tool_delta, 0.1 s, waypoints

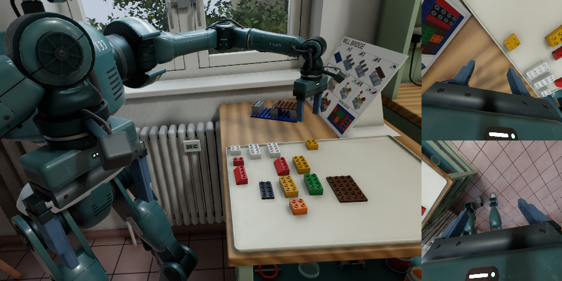R -148 239 253, 0 100 0, -53 0 -85, 110. L 290 371 825, 0 100 0, -81 0 -58, 72. Base. Camera 1315, -4 47 88, 100 9 0

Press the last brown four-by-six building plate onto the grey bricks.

R500500501 L564542500500500524500 B500500500
